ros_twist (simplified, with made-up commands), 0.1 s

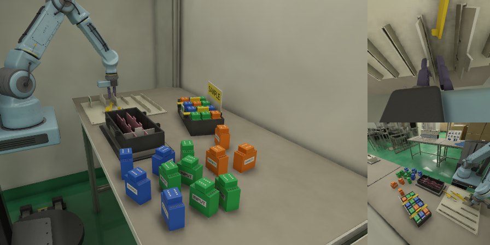R 484 170 46, 0 0 -100, -100 0 0, 15. Base. Camera 166 -1209 441, 45 81 -38, 88 -48 1

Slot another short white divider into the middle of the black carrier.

twist: {linear: {x: 0.000, y: 0.000, z: 0.000}, angular: {x: 0.00, y: 0.00, z: 0.00}}
gripper: {position: 0.015}
cmd_vel: {linear: {x: 0.000, y: 0.000}, angular: {z: 0.00}}
